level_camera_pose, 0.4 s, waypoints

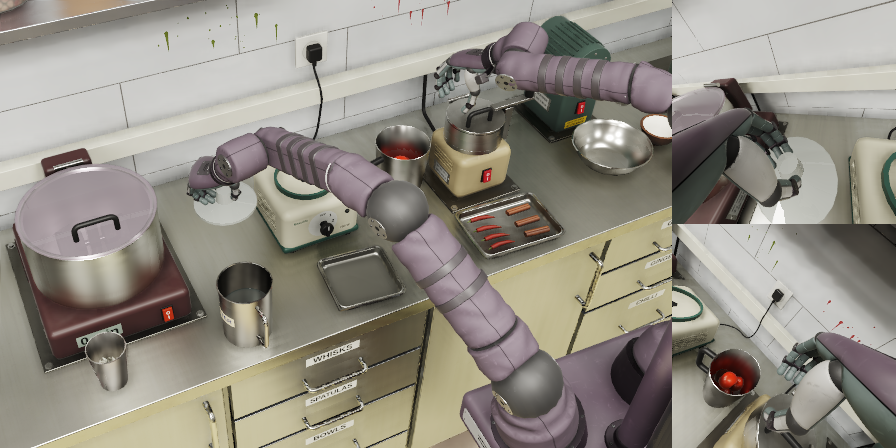R 295 1120 1553, -10 99 11, -67 -15 72, 49, tips 15 10 140, 21 74 141, 4 74 141, -12 74 136, -27 77 121. L -205 1217 1337, 16 94 31, 89 0 -46, 29, tips 15 -21 139, 21 -64 141, 4 -65 141, -12 -58 136, -27 -62 120. Camera 1399, 2 70 72, 100 -3 0
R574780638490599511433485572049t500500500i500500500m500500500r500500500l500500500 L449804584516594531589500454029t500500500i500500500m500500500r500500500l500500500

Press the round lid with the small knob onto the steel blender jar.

R612771634493599508432489573049i500501500 L469796596512594532593500464014t501483496i499512497m500508497
